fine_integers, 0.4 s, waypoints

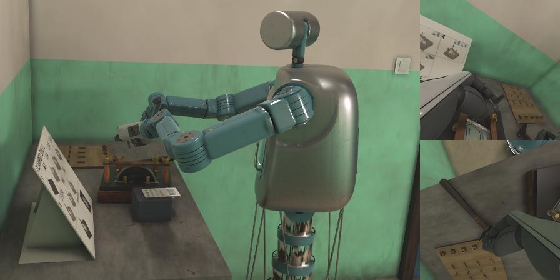R 665 -290 977, 76 -56 -32, -21 24 -95, 0, tips 15 44 124, 22 54 126, 4 51 125. L 605 -11 1060, 34 -85 -39, -88 -44 19, 2, tips 16 -39 124, 23 -56 126, 4 -57 126. Base. Camera 41 1708 1535, 15 -95 -26, -98 -17 6
66508,-29006,97659,-9128,19760,-13722,0,1464,4353,12375,2154,5372,12552,429,5075,12514,60537,-1066,106001,19041,-10187,10906,220,1592,-3944,12385,2255,-5649,12623,372,-5679,12592,0,0,0

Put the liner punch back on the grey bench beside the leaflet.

66514,-29022,97690,-9111,19765,-13741,0,1570,4741,12380,2060,5042,12469,464,5004,12422,59991,2799,103132,21802,-13517,7743,0,1814,-6047,11493,2058,-4285,12091,431,-4852,12208,0,-1,0
